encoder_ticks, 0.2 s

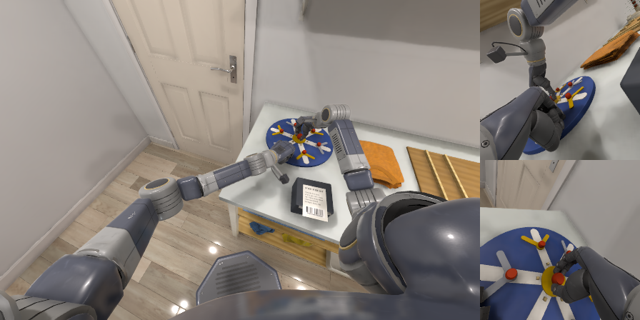R joints 56 50 -50 72 39 -69 -3, 589 -416 36, 0 0 -100, 100 -7 0, 19, tips 14 29 125, 24 62 126, 7 64 126, -10 41 57, -21 41 52. L joints -18 56 -77 52 17 -12 40, 489 -323 19, 25 -48 -84, -39 74 -54, 0, tips 21 -44 80, 17 -50 125, 6 -43 74, -10 -40 66, -22 -38 60. Torso joints 581. Base. Head -12 53. Camera 104 -15 584, 59 -13 -80, -21 -98 0
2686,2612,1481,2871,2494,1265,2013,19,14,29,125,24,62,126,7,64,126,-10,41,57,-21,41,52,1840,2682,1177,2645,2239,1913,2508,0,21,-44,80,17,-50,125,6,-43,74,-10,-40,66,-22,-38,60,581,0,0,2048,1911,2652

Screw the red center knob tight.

2621,2588,1488,2905,2252,1195,2383,4,17,44,121,23,55,124,6,57,123,-10,41,57,-21,42,51,1831,2681,1174,2624,2242,1918,2509,0,21,-44,80,16,-55,126,6,-43,74,-10,-41,66,-22,-38,60,581,0,0,2048,1911,2652
